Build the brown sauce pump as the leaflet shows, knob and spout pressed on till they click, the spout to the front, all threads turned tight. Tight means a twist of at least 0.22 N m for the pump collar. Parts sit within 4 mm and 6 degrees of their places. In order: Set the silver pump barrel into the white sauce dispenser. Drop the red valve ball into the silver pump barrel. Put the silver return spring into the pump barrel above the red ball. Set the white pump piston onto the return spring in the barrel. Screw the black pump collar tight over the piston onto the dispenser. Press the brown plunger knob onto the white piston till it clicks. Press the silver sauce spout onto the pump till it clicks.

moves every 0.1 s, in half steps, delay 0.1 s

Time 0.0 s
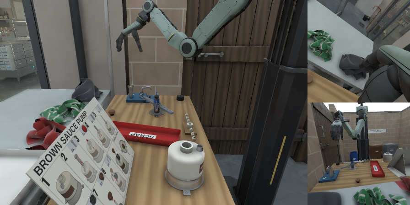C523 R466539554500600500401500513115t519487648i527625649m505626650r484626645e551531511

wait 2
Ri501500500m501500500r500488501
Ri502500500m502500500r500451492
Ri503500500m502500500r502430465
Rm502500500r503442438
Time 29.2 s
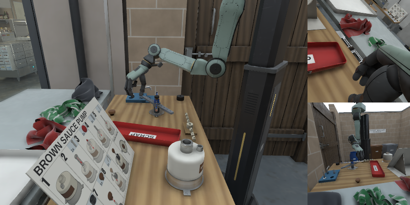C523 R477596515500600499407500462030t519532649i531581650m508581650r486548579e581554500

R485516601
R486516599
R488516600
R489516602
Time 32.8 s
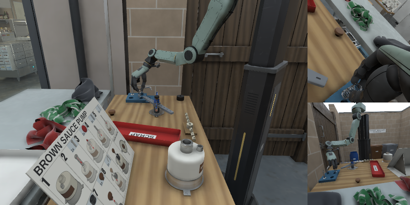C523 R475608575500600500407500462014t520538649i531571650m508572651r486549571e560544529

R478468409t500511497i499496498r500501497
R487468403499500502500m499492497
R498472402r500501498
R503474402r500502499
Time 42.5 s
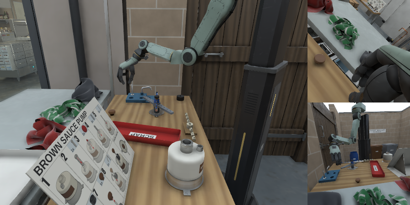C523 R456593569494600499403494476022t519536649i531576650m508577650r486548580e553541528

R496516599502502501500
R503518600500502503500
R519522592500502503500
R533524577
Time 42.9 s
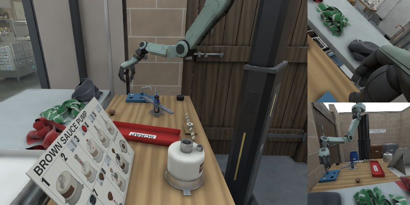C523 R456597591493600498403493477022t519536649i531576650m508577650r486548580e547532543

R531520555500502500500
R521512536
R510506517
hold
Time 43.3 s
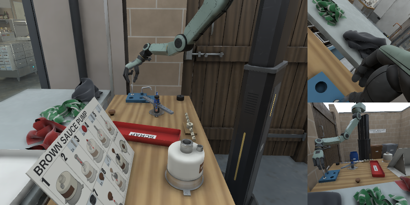C523 R462601602493600498403493478022t519536649i531576650m508577650r486548580e548528550

hold
hold
R502516501
R502532501500502500500t500502500i500498500m500498500
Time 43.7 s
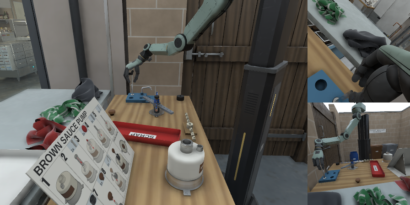C523 R462601602493600498403493478022t519536649i531576650m508577650r486548580e547527550

R503536500t500505500i500495500m500494500
R503532500t500505500i500495500
R502518501t500505500i500495500m500494500
R500504500502502501500t500505500i500495500m500494500
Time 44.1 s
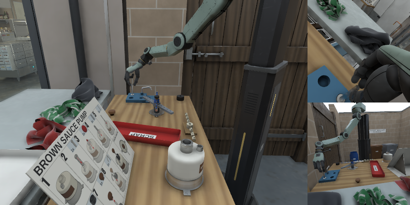C523 R463609602493600498403493479012t520540649i531572650m508571650r486548580e546525552

Rt500505500i500494500m500494500
Rt500505500i500494500m500494500
Rt500500499i500494500m500498500
Rt500504498i499498499m499498498r500500499
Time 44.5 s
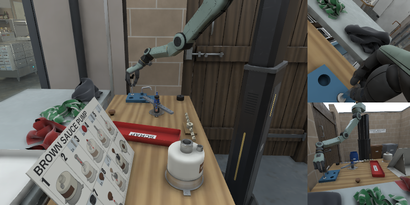C523 R463609602493600499402493480003t520544649i531566651m509565651r486548580e547526551

Rt501509497i499498498m499497497r500500497
Rt501512497i499498498m499496498r500500496
R500496500t501510497r500500496
R500480500t501508498i498495498r500500496
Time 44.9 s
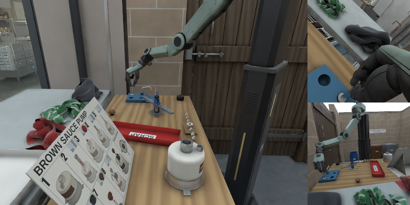C523 R463609602493600499402493480000t520546648i531567650m508564649r487548577e547526551

R498462496t501507498r500500497
R488458476r500501497
R476460452500498500500r500501497
R471464426500496500500
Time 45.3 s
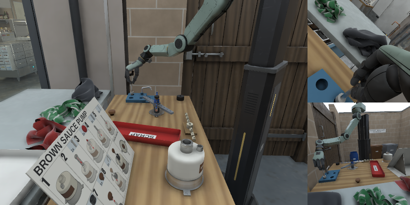C523 R461601599492600499402492480000t520546648i531567650m507564649r486549572e548531545

R471464411500494500500i499494498r500501497
R484468401498494499500
R498472399498496499500
R506476398498496499500m501498499r500501498
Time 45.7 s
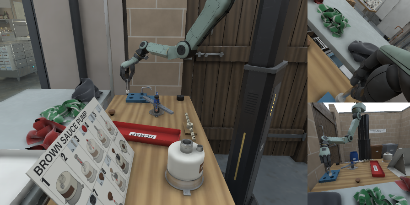C523 R456594579493600499403493476000t520546648i531567650m507564649r486550569e552540531

R509476397500494500500
R512476397500494500500
R516478398497496500500
R519480397497496500500
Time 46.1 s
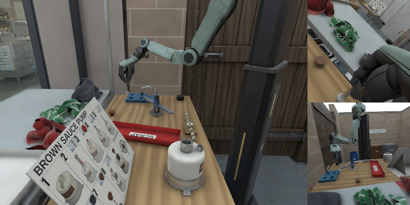C523 R458588556493600500404493473000t520546648i531567650m508564650r486551567e560547518

R521482398498494499500
R521480398498494499500
R522480400498494499500
R524482398
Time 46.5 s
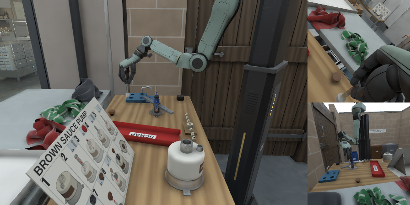C523 R463583533493600499405493469000t520546648i531567650m508564650r486551567e568551507

R525482399497496500500
R528482399497494500500
R528482399498494499500
R528484399498494499500
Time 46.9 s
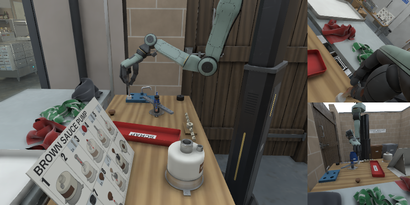C523 R469579510493600498406493466000t520546648i531567650m508564650r486551567e577554500

R528484401
R531484401500496500500
R531484401500494500500
R534484401497494500500
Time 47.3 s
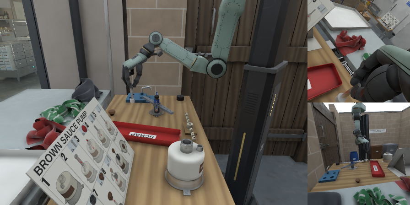C523 R475576488493600499407493463000t520546648i531567650m508564650r486551567e585554496

R534486401497494500500
R534486401498494499500
R536486402498494499500
R537486403
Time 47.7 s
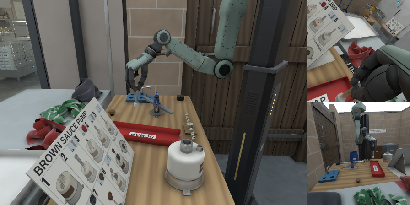C523 R483572466494600498409493459000t520546648i531567650m508564650r486551567e589555495

R537486403497496500500
R540486403498494499500
R542486404498494499500
R542488404498494499500
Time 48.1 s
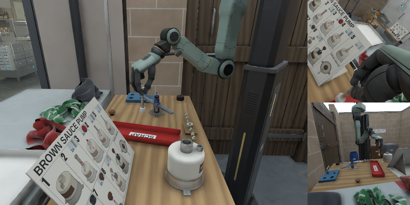C523 R492569444494600498410493456000t520546648i531567650m508564650r486551567e589555495

R544490403498494499500
R546490405
R548490406497496500500
R549492407498494499500
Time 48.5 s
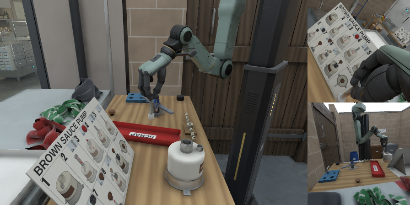C523 R502567422493600498412493453000t520546648i531567650m508564650r486551567e585554491

R552494409500494500500
R556496412500494500500
R562498417498494499500
R570506433
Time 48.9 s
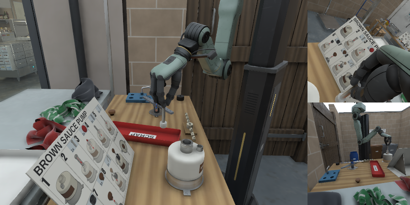C523 R514566402493600498414493450000t520546648i531567650m508564650r486551567e583554484

R574512451498496499500
R563512469498496499500
R542508481498496499500
R520504490
